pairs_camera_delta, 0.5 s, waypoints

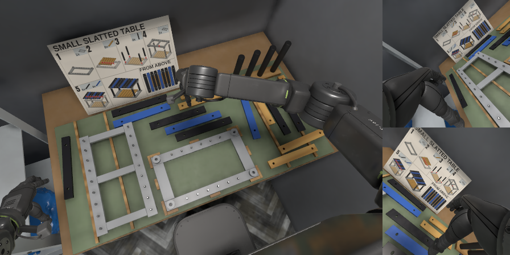R -24 -116 701, -1 39 92, -35 -87 36, 81, tips 13 -10 103, 18 89 104, 3 90 105, -11 90 102, -24 88 86. L -360 180 543, -1 39 92, 35 87 -36, 81, tips 13 10 103, 18 -89 104, 3 -89 105, -11 -90 102, -24 -88 86. Base. Camera 847, 2 -38 -92

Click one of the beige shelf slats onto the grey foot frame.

R: position x=+5 y=+0 z=-1 rotation rx=+0.0 ry=-0.3 rz=+0.2 | L: position x=+5 y=+0 z=-2 rotation rx=+0.1 ry=-0.3 rz=+0.1 | base forward=-1 left=+0 turn_left=-0.1
